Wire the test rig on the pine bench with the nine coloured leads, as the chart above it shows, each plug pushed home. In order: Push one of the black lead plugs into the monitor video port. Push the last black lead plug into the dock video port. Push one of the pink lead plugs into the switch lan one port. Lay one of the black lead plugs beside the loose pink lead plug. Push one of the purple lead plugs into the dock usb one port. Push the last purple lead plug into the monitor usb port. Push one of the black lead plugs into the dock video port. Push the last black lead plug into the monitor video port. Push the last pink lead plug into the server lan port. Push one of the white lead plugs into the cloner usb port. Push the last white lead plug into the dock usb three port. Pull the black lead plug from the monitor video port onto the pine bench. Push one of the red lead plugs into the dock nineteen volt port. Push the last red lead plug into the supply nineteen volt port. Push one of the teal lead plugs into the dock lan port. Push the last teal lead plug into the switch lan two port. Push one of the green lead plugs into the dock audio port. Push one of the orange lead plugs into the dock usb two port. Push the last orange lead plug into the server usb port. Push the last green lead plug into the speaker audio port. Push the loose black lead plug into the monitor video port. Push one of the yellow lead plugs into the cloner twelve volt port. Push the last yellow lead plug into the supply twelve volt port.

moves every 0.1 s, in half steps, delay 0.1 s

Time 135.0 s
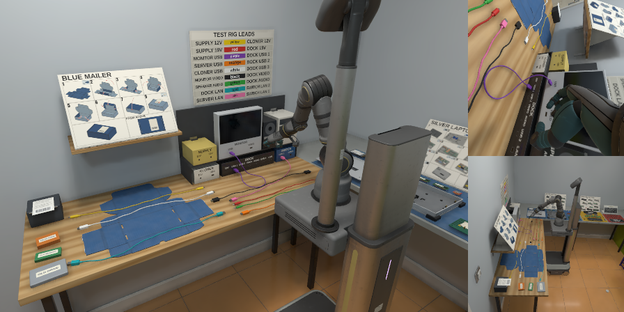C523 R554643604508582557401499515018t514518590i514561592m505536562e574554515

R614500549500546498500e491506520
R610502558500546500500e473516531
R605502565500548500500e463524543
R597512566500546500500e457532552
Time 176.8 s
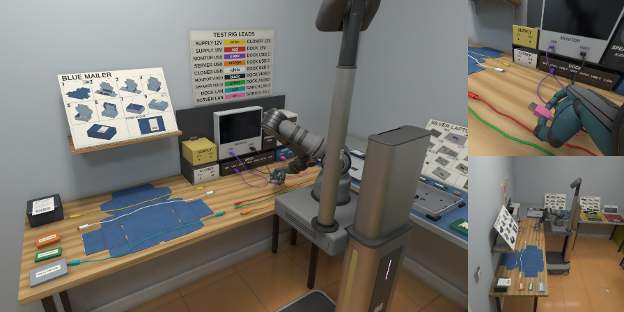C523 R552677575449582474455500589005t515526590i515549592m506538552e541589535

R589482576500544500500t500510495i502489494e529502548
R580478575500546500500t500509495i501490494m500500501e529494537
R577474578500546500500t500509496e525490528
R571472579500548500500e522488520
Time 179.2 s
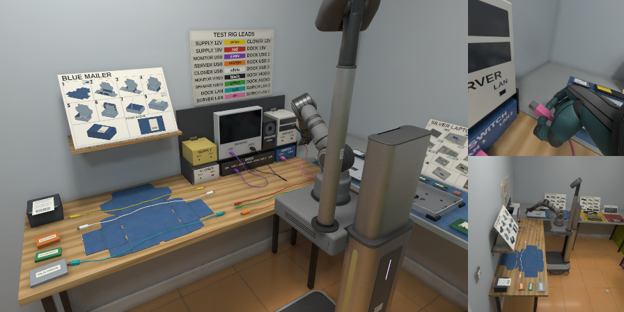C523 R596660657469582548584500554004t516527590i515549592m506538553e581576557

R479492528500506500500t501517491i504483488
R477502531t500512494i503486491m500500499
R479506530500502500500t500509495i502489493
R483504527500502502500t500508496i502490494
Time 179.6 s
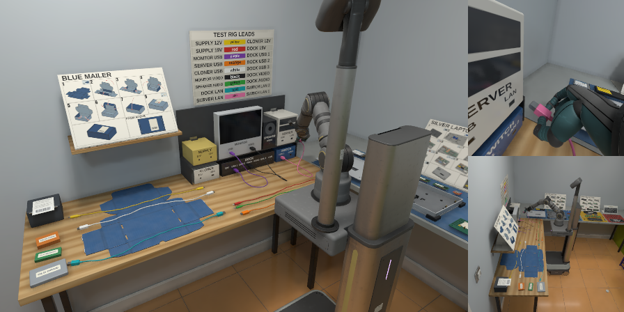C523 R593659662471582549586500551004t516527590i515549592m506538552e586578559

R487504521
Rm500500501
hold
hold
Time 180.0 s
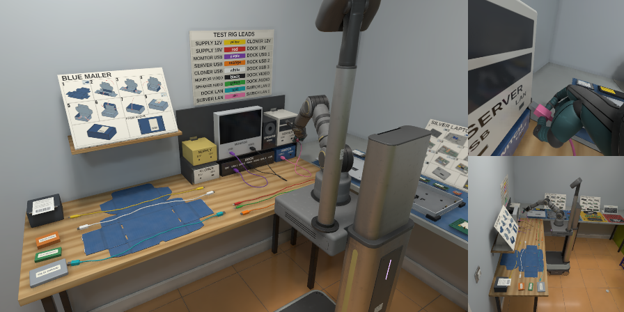C523 R591659665470582549586501551005t516526590i515549592m506538552e586580561

hold
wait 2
R498502500497498496500
R498504500497496492500
R498506500494494491500
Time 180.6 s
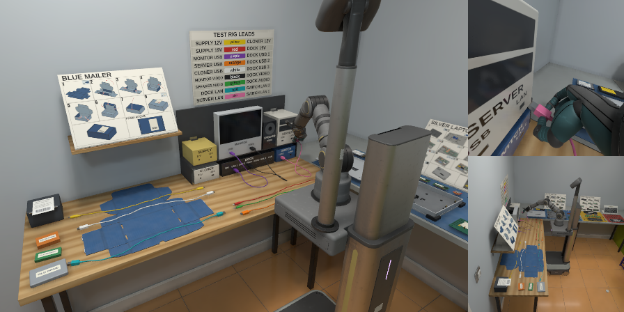C523 R591660665471583548586500552005t515526590i515549592m506538553e587581561

R498508500494494491500
R497506505495496495500
R494506509495498497500
R494502509
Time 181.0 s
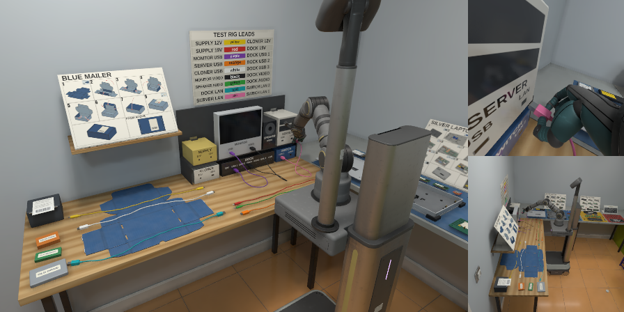C523 R590661666473585545584498554004t515526590i515549592m506538553e587582562

hold
R498498502
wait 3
R498500502
R497500505502500498500
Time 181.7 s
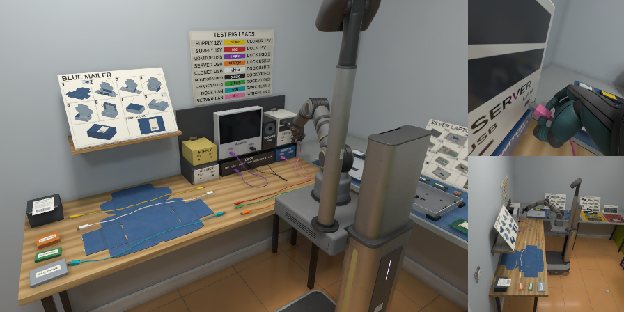C523 R590661667474586544584498554005t515526590i515549592m506538553e588583563

R495500509
R495498509
R496498511
R495498509
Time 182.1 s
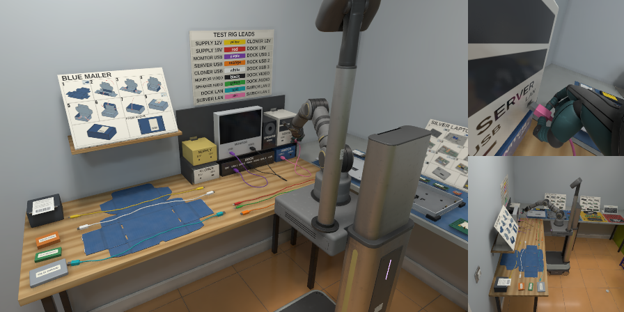C523 R589661668475586545584497554005t515526590i515549592m506538553e587584563

hold
R497498505
Rt501511495i503488492
Rt501513494i503486491
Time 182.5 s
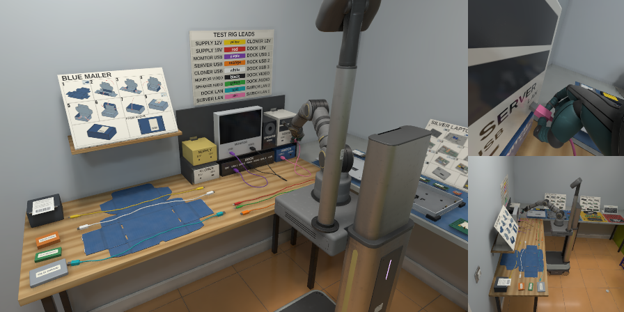C523 R589661669475586545584497554005t515526590i515549592m506538553e587585564

Rt502516492i504485489
Rt502519490i504482487
Rt503521488i505481485
R495498505502502502500
R493496507503506504500
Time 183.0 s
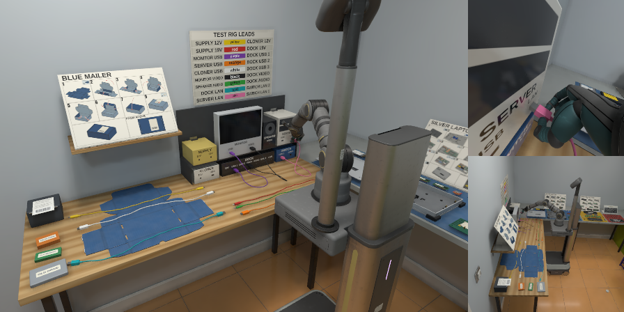C523 R589661669475586545584497554005t515526590i515549591m506538553e587585564

R490494510505508503500
R488492512505508503500
R488492512507508503500
R488494512507506503500
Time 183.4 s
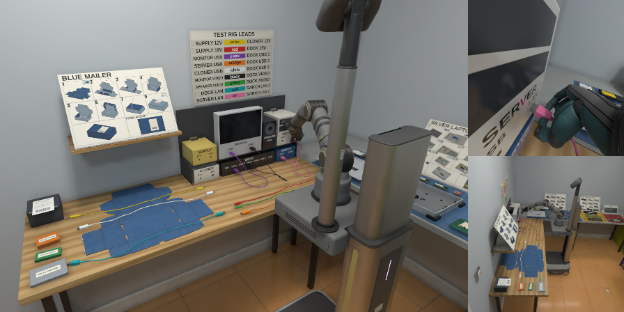C523 R588661670476584548587497550004t513527590i515549592m506538553e586586564

R488494512507506503500
R486496515
R487496517504504501500t506519490
R485496517t505519489i504480486
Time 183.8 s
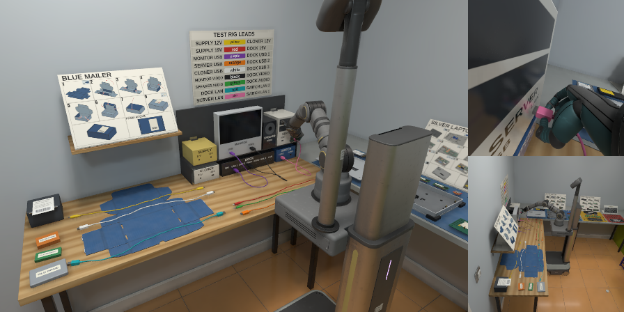C523 R588660671476583551589497546004t511527589i515549592m506538553e584587564

R485496517504502501500
hold
R486496515
hold
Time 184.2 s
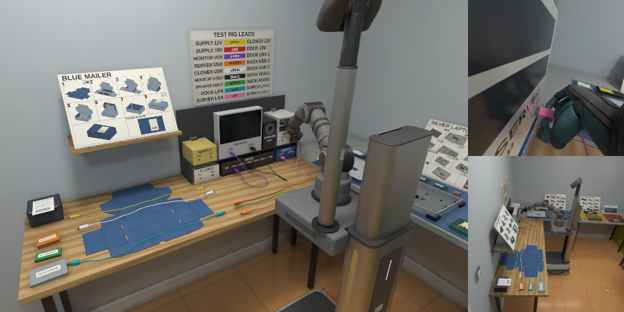C523 R587660671477582553589497545004t510528589i515549592m506538553e584588565

hold
hold
R488496512500500500500t507520488i504480484
R488496512500502500500
R488496512500506500500
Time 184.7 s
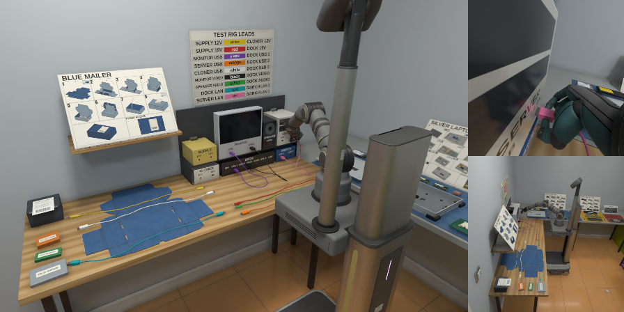C523 R587660672477582553590497544004t510528589i515549592m506539553e584588565

R488494510502508500500
R488494510502508500500
R488494510502508500500
R488494512500506500500
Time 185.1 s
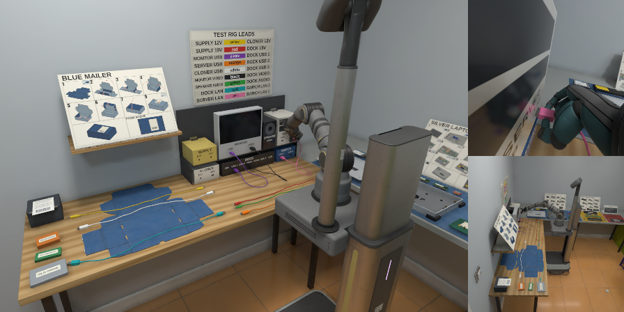C523 R587660672480582554592497539003t509528589i515549592m506539553e583589565

R488494512500506500500
hold
hold
hold
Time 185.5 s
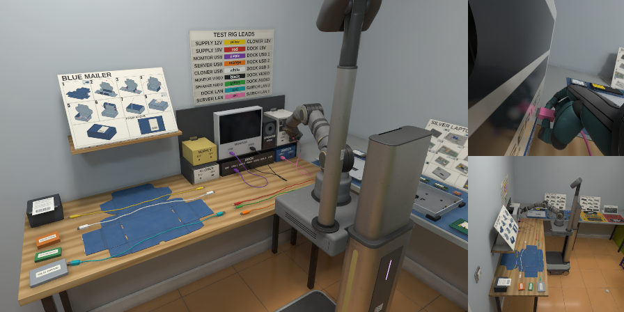C523 R587660672481582554593497536003t509528589i515549592m506539553e583590565

R488494512502500500500
R488494510502502500500
R488494510502506500500
R488494510502508500500
R488494510502508500500
R488494512500506500500
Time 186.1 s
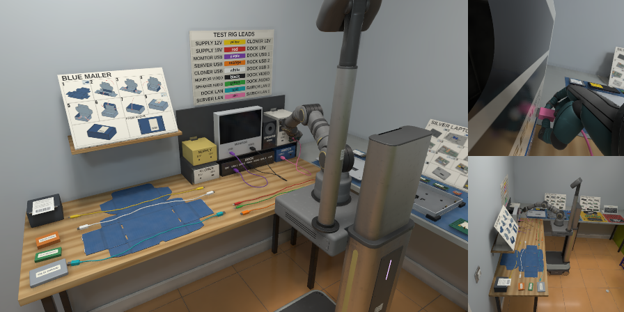C523 R587660672484582556595497532003t508528589i515550592m506538553e582591565

hold
R490494512
hold
hold
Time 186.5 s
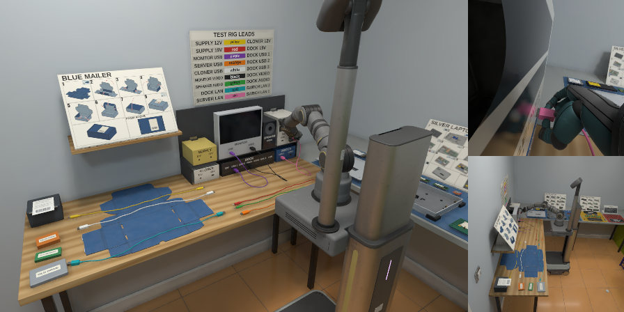C523 R587660672484581556595497531003t508528589i515550593m506538553e581591565

R490494512500504498500
R488494512500506498500
R488494512500506498500
R488494512498508498500
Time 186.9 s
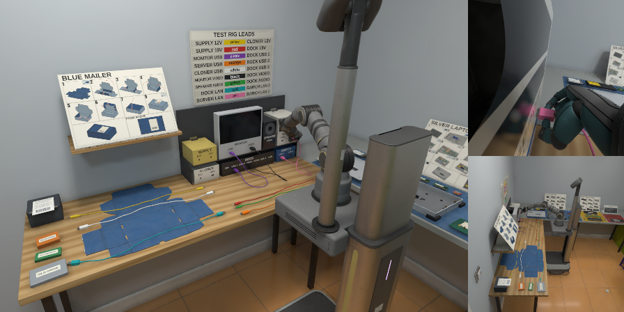C523 R587660672484581557595497530003t508528589i515549593m506538553e581592565

hold
hold
hold
R493494505
R496494499t507515492i503483488
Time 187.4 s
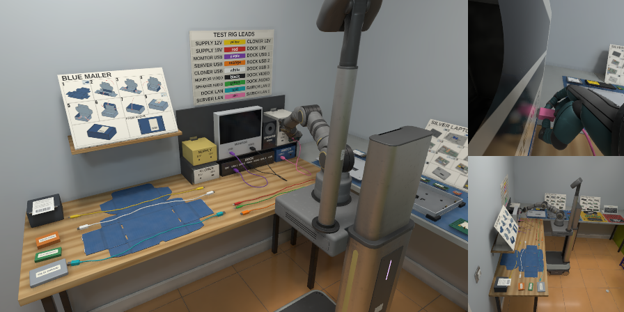C523 R587660672485580558596498529003t508528589i515550593m506539553e581592565

R499494496t502505498i501494497
R501494494t500499500i500501500
hold
Rt499498500i499502500
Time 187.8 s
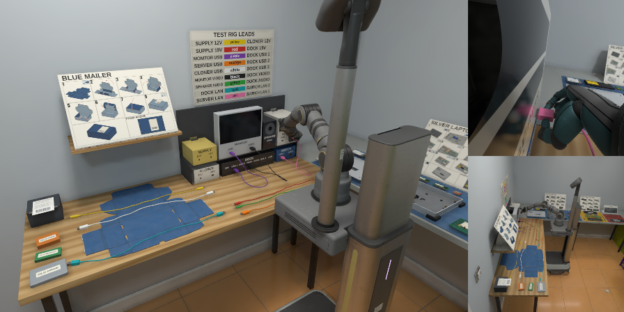C523 R587659671486581557596497528005t509527590i515551593m506538553e581590565

Rt499497499i499502499
Rt500494500i499506499m500500501
Rt503494501i500507499m500499505
Rt505497501i500504499
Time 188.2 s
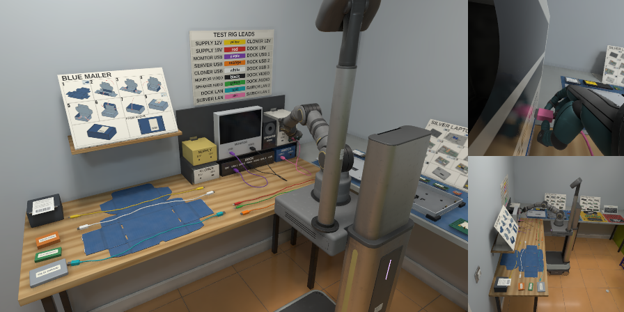C523 R587659671486581557596497527011t508523589i514555592m506538553e581590565

Rm500500505
Rt504501501m499500505
R500500498498498498500
R500500498498494498500t501500500m500499503
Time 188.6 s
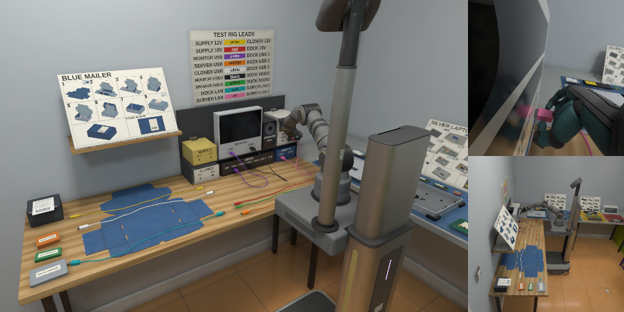C523 R587659671486581557596497527014t513521590i515558592m505537560e581590565

R503500495498486500500m500500502
R505502495498482500500m500500502
R507502495496476503500m500500502
R507502493496476503500
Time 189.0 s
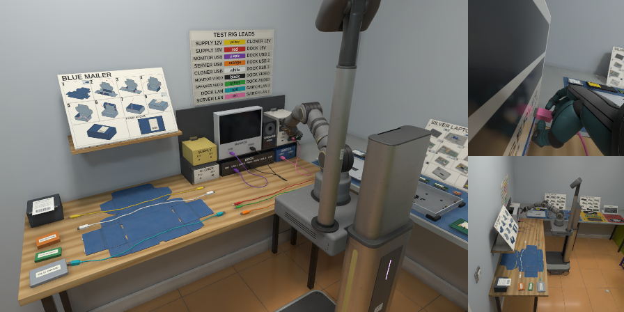C523 R587659670482582555593497535014t514521590i515558592m505537562e582587564

R507500495496478503500
R505500495498482502500
R504500497498486500500
R502500498498490500500
